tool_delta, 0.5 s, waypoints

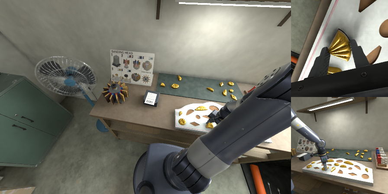R 461 658 263, 1 100 0, -58 0 82, 41. Base. Camera 707, 0 79 61, 100 0 0

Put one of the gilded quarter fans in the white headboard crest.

R500500510500500500495 B500501500
